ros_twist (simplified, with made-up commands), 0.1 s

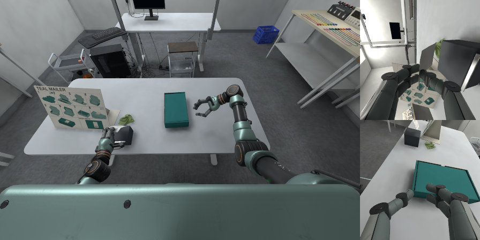R 577 -107 169, 0 77 -64, 96 18 21, 24, tips 0 -21 145, 12 20 147, -12 20 147. L 426 377 183, 93 20 -31, -32 2 -95, 0, tips 0 6 144, 12 -6 146, -12 -7 146. Base. Head 0 57. Camera 121 1 773, 54 0 -84, 0 -100 0

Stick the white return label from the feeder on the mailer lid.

right_twist: {linear: {x: 0.000, y: 0.000, z: 0.000}, angular: {x: 0.00, y: 0.00, z: 0.00}}
right_gripper: {position: 0.024}
right_thumb: {thumb_x: 0.000, thumb_y: 0.000, thumb_z: 0.000}
right_index: {index_x: 0.000, index_y: 0.000, index_z: 0.000}
right_middle: {middle_x: 0.000, middle_y: 0.000, middle_z: 0.000}
left_twist: {linear: {x: 0.170, y: -0.095, z: 0.029}, angular: {x: 0.13, y: -0.36, z: -0.54}}
left_gripper: {position: 0.000}
left_thumb: {thumb_x: 0.000, thumb_y: 0.000, thumb_z: 0.000}
left_index: {index_x: 0.000, index_y: 0.000, index_z: 0.000}
left_middle: {middle_x: 0.000, middle_y: 0.000, middle_z: 0.000}
cmd_vel: {linear: {x: 0.000, y: 0.000}, angular: {z: 0.00}}
head: {pan: 0.00, tilt: 0.00}
